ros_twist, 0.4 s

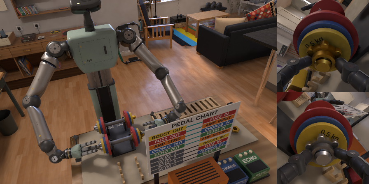R 558 -140 99, 11 99 -2, 59 -5 81, 30, tips 0 -24 144, 23 93 137, 0 23 146, -23 94 137. L 566 139 98, 17 -98 -6, -47 -3 -88, 32, tips 0 26 144, 23 -96 134, 0 -23 146, -23 -96 134. Base. Camera 1318 -82 980, -78 22 -59, 33 94 -8

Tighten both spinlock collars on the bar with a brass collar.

right_twist: {linear: {x: 0.001, y: 0.011, z: 0.001}, angular: {x: 0.00, y: 0.65, z: 0.00}}
right_gripper: {position: 0.015}
right_thumb: {thumb_x: 0.000, thumb_y: 0.000, thumb_z: 0.000}
right_index: {index_x: 0.000, index_y: -0.013, index_z: 0.009}
right_middle: {middle_x: 0.000, middle_y: 0.000, middle_z: 0.000}
right_ring: {ring_x: 0.000, ring_y: -0.005, ring_z: 0.003}
left_twist: {linear: {x: -0.005, y: -0.010, z: 0.000}, angular: {x: -0.02, y: -0.55, z: 0.01}}
left_gripper: {position: 0.017}
left_thumb: {thumb_x: 0.000, thumb_y: -0.011, thumb_z: -0.003}
left_index: {index_x: 0.000, index_y: 0.009, index_z: 0.006}
left_middle: {middle_x: 0.000, middle_y: 0.013, middle_z: -0.006}
left_ring: {ring_x: 0.000, ring_y: 0.010, ring_z: 0.006}
cmd_vel: {linear: {x: 0.000, y: 0.000}, angular: {z: 0.000}}
